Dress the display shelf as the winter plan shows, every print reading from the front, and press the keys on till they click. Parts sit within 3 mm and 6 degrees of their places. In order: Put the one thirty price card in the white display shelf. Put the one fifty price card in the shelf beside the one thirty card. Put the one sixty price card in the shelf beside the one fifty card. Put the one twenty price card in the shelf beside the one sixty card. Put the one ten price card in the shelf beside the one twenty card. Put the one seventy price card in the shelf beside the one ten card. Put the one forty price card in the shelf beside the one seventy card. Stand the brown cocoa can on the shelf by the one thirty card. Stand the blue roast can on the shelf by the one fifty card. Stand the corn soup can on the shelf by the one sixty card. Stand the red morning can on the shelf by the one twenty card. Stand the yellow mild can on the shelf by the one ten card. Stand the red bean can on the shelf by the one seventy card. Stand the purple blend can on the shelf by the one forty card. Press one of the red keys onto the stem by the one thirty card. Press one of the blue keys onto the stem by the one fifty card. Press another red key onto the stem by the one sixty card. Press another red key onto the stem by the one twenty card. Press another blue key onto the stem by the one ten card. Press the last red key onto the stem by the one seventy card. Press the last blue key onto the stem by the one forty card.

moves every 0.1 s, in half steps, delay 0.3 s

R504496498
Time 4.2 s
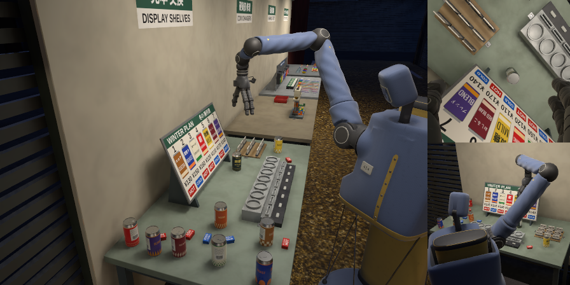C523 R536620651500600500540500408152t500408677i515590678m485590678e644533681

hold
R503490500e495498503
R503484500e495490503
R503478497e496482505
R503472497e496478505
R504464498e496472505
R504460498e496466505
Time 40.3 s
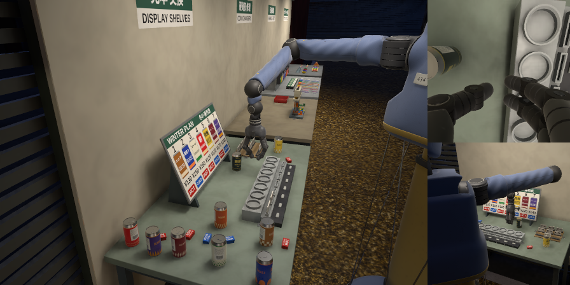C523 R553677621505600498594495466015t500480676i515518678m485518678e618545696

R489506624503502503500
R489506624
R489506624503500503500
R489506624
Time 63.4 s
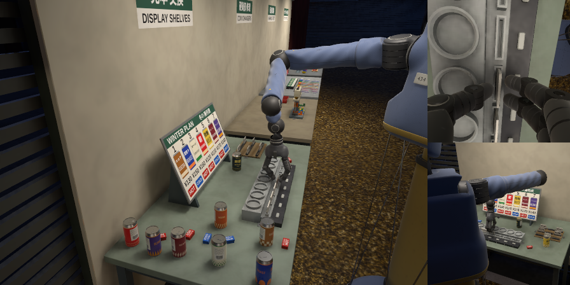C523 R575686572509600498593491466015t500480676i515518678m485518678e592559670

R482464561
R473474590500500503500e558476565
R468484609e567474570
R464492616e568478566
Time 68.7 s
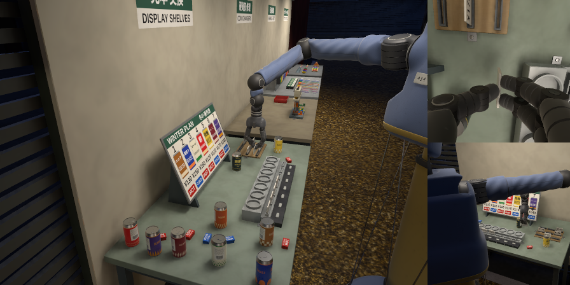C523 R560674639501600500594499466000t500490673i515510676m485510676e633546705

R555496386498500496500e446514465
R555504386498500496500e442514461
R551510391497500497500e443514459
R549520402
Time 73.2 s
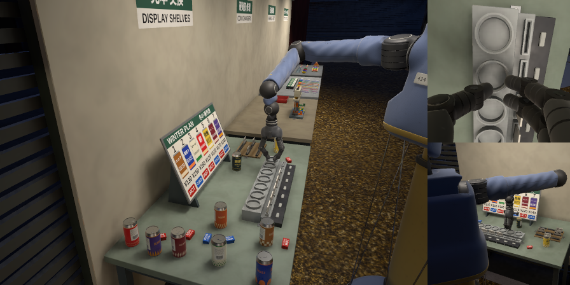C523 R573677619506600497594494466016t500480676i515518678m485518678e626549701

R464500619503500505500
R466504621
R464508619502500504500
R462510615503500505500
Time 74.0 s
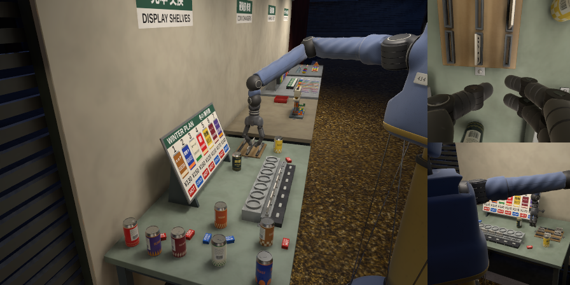C523 R555681673501600499594498466016t500480676i515518678m485518678e643545710

R497518516503500503500
R502512501
hold
hold
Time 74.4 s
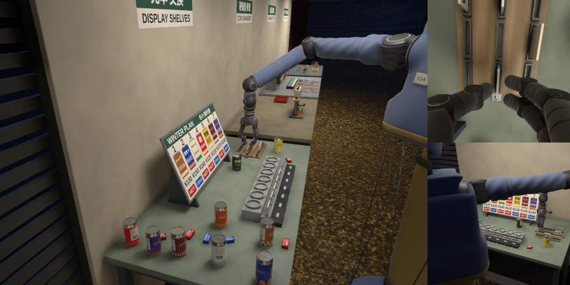C523 R551686684500600499594500466016t500480676i515518678m485518678e643545710

R501496498
hold
R501498498
R501504496
R501510496t500501500
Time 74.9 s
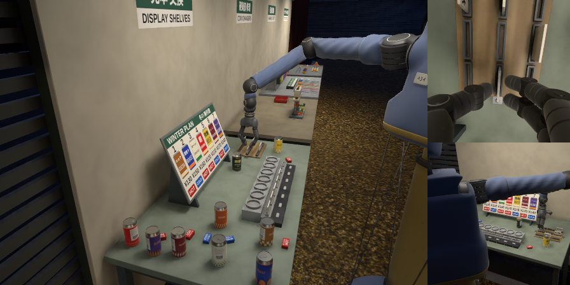C523 R551687684500600500594500466016t500480676i515518678m485518678e643546710

R501514496t500505498i500497499m500497499
R503514497t500503500i500497500m500497500
R503510500t500506498i500496499m500496499
R503506500t500498501i500501501m500501501
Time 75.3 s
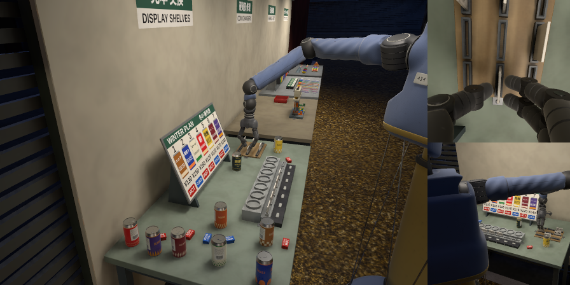C523 R551690683500600500594500466014t500481676i515518678m485518678e641546709

Rt500503499i500498499m500498499
Rt500510496i500492497m500492497
Rt500503501i500496501m500496501
hold
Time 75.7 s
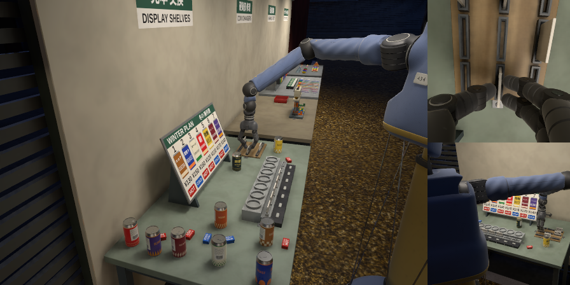C523 R551692683500600500594500466009t500484676i515515677m485516677e640547709

R503498500t500501500i500499500m500499500
Rt500513493i500491495m500491495
Rt500522487i500484491m500485491
hold
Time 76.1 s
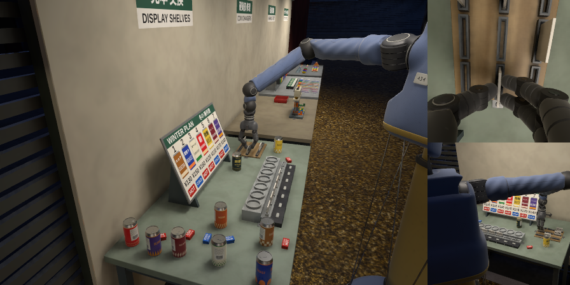C523 R551692683500600500594500466003t500487676i515512678m485512678e640547709

Rt500521489i500483492m500484493
hold
hold
R503480497m500484494
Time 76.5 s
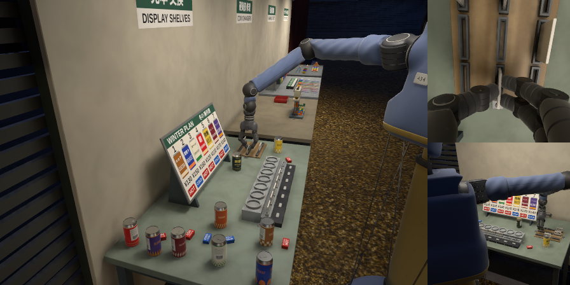C523 R551693683500600500594500466000t500490674i515511676m485511676e640547709

R506462492
R521452466
R536450433500500497500
R548454407
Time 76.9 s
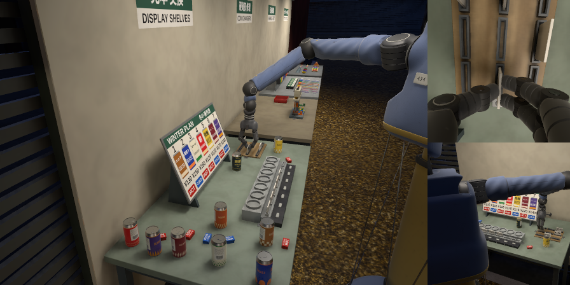C523 R551689683499600500594501466000t500490674i515511676m485511677e642546710

R555462392500500497500
R558468386498500496500
R559474385
R559480385498500496500
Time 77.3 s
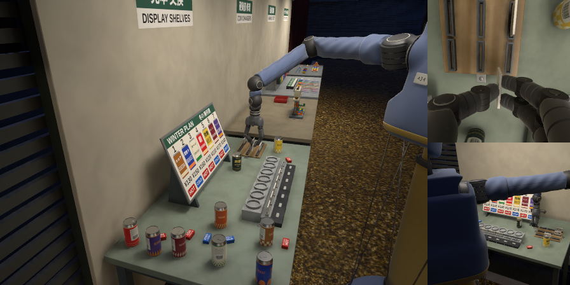C523 R561679664500600500594500466000t500490674i515511676m485511677e645544711

R560484383497500495500
R560486383497500495500
R560492383
R556504390498500496500e447518473
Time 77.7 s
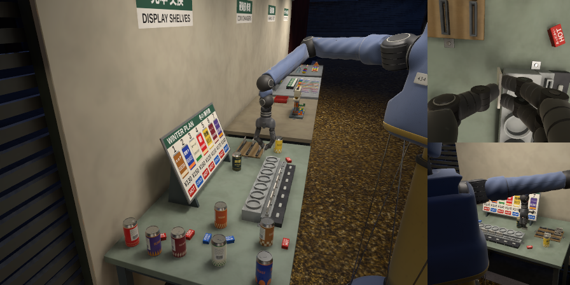C523 R574675639502600499594497465000t500490674i515511676m485511677e641545709

R552514399
R535522428
R525530458
R511526483i500482492m500485494
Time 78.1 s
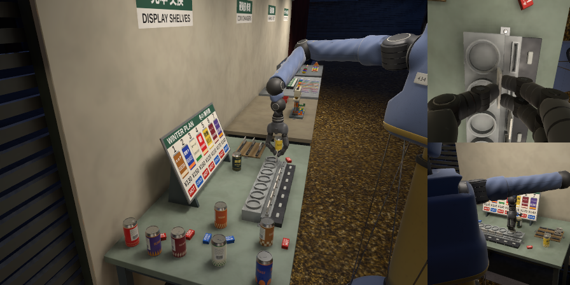C523 R585676615504600499594495465000t500490674i515511676m485511677e629550703

R505516497498500499500
R503506500
hold
hold
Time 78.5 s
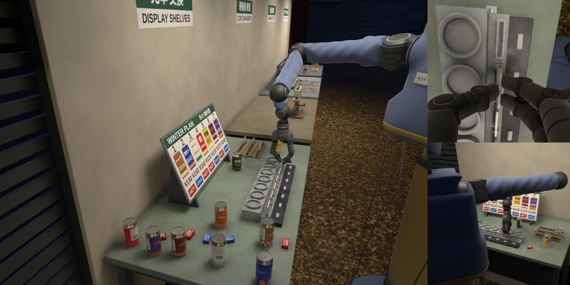C523 R588682609505600498594494465000t500490674i515510676m485511677e625553700

R503498497
R501502496497502495500
R501504496494504492500
R500506497494502495500
R501508498
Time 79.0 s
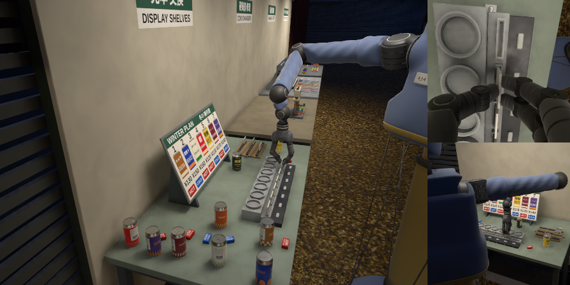C523 R588682609506600497594493465000t500490674i515510676m485511677e625553700

R503508500
R504506498
R503508497
R501508498
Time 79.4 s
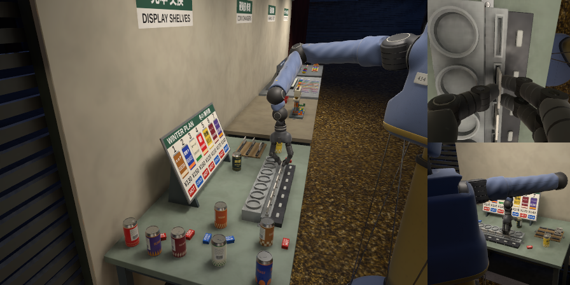C523 R588685609510599494593489464000t500490674i515510676m485511677e625554700

hold
Rt500516492i500486494m500489496
Rt500505498i500495498m500496499
Rt500499500i500501500m500501500
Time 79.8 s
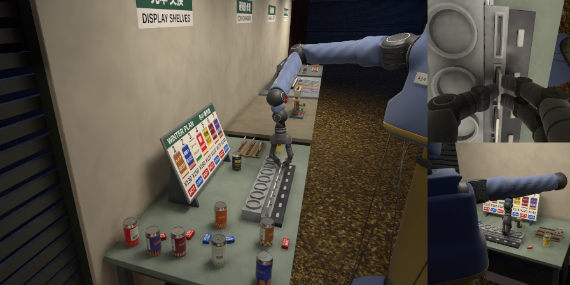C523 R588687609510599494593489464000t500490674i515510676m485511677e624554700

Rt500498500i500502500m500502500
Rt500497500i500503500m500503500
Ri500503500m500503500
hold
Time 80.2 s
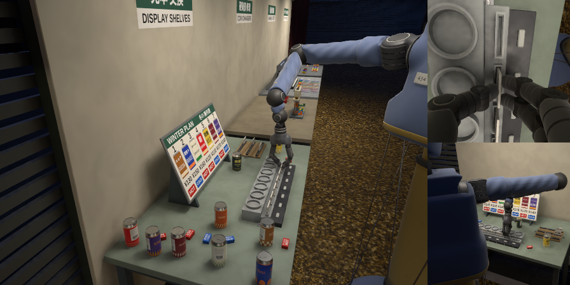C523 R588687609510599494593489464001t500489675i515512677m485512678e625554700

Rt500497501i500502501m500503500
Rt500496501i500503501
Rt500495502
Rm500502500
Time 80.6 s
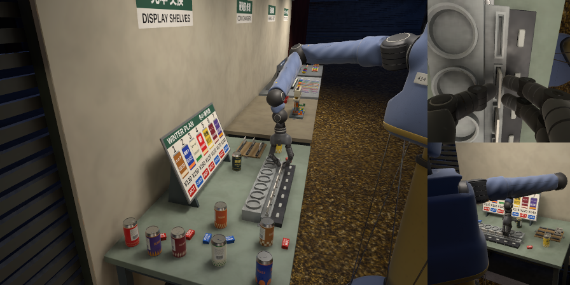C523 R588687609510599494593489464007t500486675i515515677m485516678e625554700

Ri500502501
Rt500498500i500501500
R501494498i500501500
R503480500
R500464506
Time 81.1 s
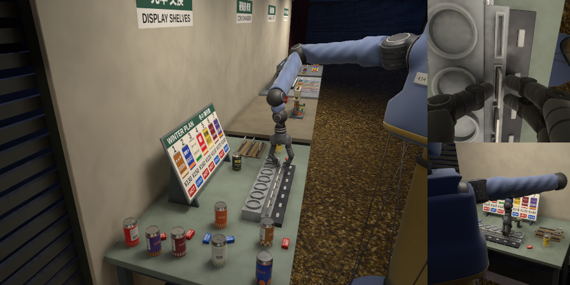C523 R588687609510599494593489464014t500481676i515518678m485518678e625554700

R490454536
R479452571502500501500
R470464600
R464480619503500503500
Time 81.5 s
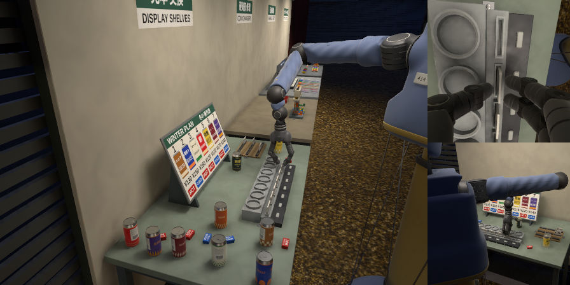C523 R587680612509599494593489464016t500480676i515518678m485519678e628551702

R459492628
R459498628503498503500
R459500625503498505500
R459502625503500505500
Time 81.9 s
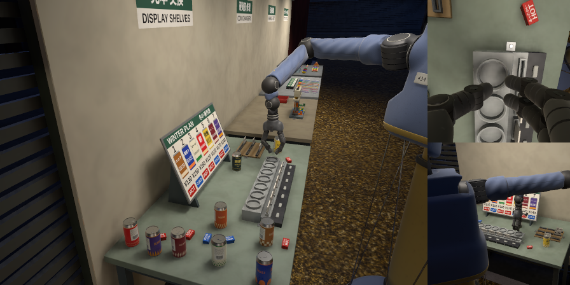C523 R578676638508600495593491464016t500480676i515518678m485519678e642545710

R460504627503500505500e528496511
R460506627503500505500e519500508
R460508627503500505500e509500502
R459508625505500507500e498500499
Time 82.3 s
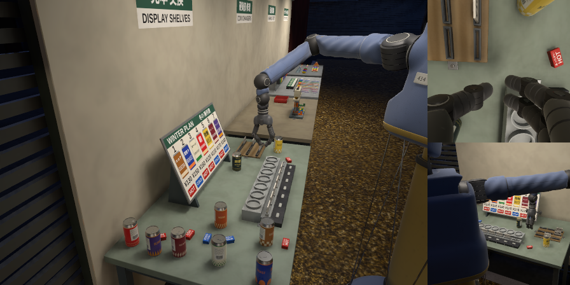C523 R569677667505600496593494465016t500480676i515518678m485519678e650541713

R459512625e490504497
R459514625503500505500e481508492
R461516619e473514488
R465516609505500504500e466518487
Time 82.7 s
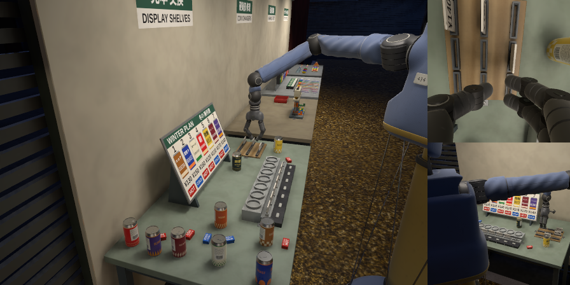C523 R559680696503600498594497465016t500480676i515518678m485519678e652541714

R473518582
R482516555
R492514528503500503500
R499510507
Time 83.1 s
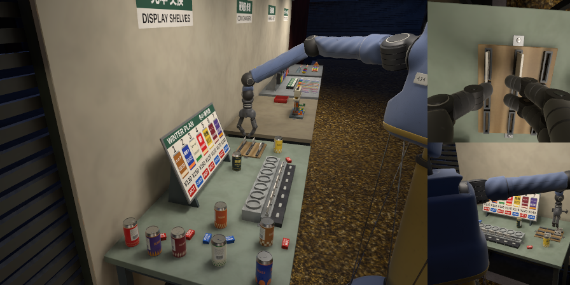C523 R551684720501600499594499465016t500480676i515518678m485519678e646544712

R501504498
hold
hold
R503504497502498501500
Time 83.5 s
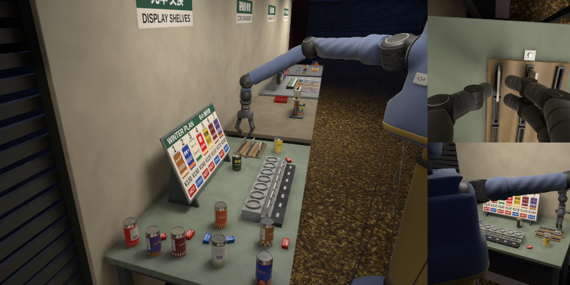C523 R549687724500600500594500465016t500480676i515518678m485519678e644545711

R503510497503498503500m500501500
R503514497t500504499i500497499m500497499
R503514497t500503500i500497500m500498500
R501512498t500504499i500497499
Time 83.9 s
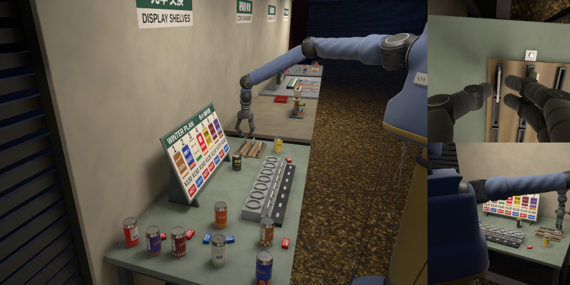C523 R549689724499600501594501466016t500480676i515518678m485519678e644545711

R501508498t500512495i500491497m500491497
Rt500501500i500499500m500499500
Rt500508497i500494498m500494498
Rt500512495i500490496m500491496
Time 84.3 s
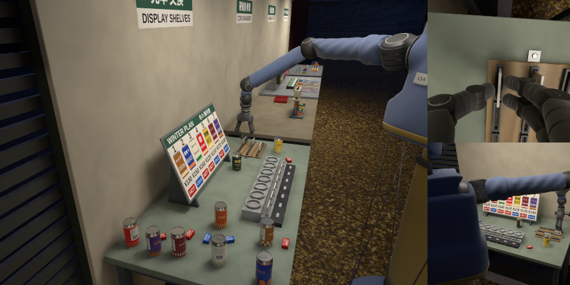C523 R549692724499600501594501466007t500486675i515514677m485515677e643546710

Rt500520490i500484493m500484493
R503498497i500484493
Rt500518491i500483493m500485494
Rm500485494
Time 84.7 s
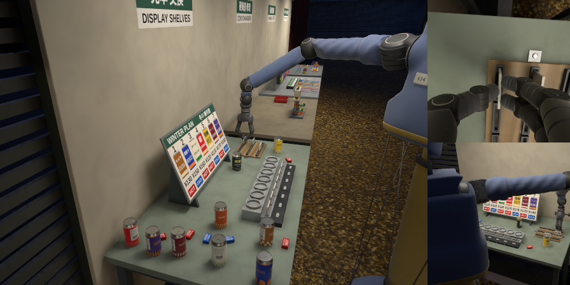C523 R549692724499600501594501466000t500490673i515511676m485512676e643546710

R503496500
hold
R503494500
R503480497
R505462491
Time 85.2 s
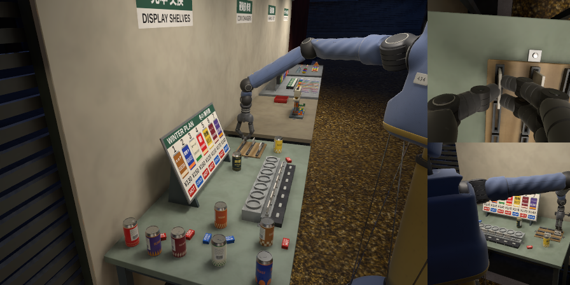C523 R549692724499600501594501466000t500490674i515511676m485511676e643546710

R519448469
R534442442
R541448414498500499500
R550460398e528492511
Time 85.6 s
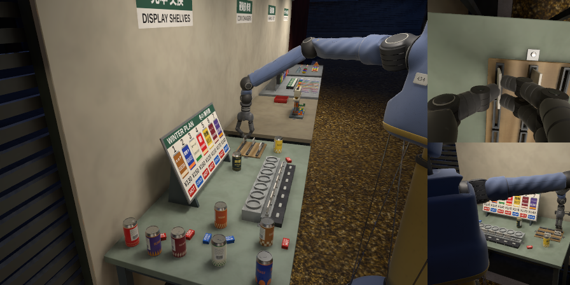C523 R550687722499600501594501466000t500490674i515510676m485511676e647544712

R554472391498500496500e522498508
R553478388e515500507
R555482386497502495500
R555484386
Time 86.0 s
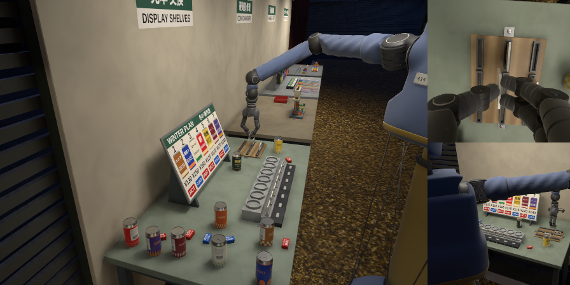C523 R559678703499600501594501466000t500490674i515510676m485511676e656540715

R556488388
R556490385495500496500
R555492386497500495500
R555494386
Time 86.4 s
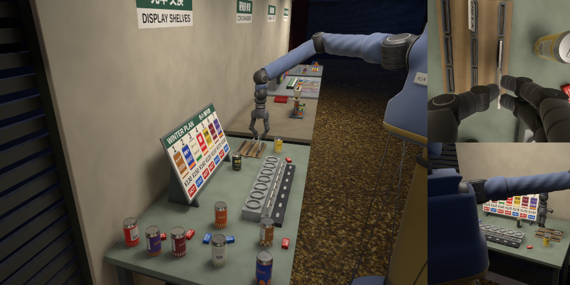C523 R571674678501600501594499465000t500490674i515510676m485511676e659539716

R555498386498502496500
R556504388495502496500
R551512394
R548520404497500497500
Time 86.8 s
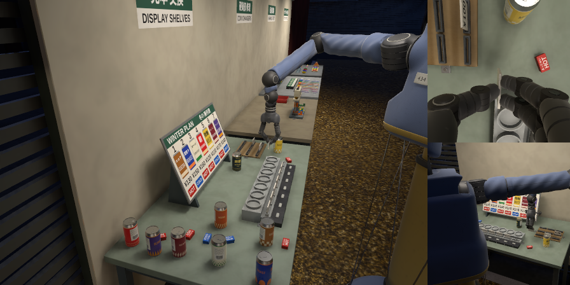C523 R583673653503600500594497465000t500490674i515510676m485511676e654540714

R534526432
R521528460
R513524482
R505514494
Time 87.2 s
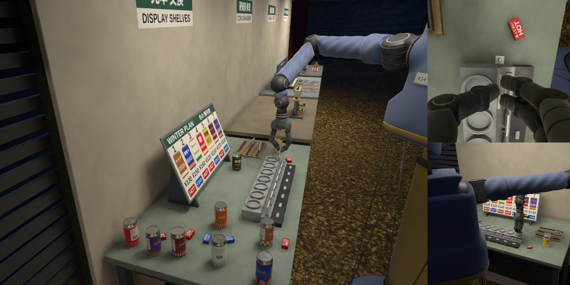C523 R593677631505600498593495464000t500490674i515510676m485511676e645544711

R503506497
hold
hold
hold
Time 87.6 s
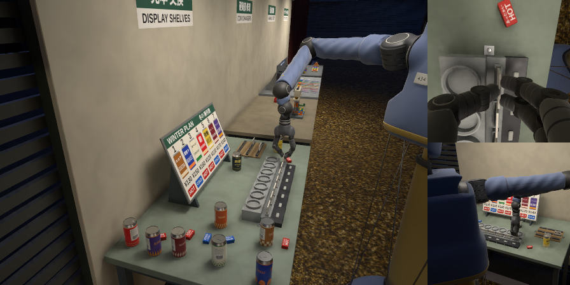C523 R595682628505600498593494464000t500490674i515510676m485511676e642546710

R501498498501500498500
R501500498502502494500
R500504497
R500506497501500498500
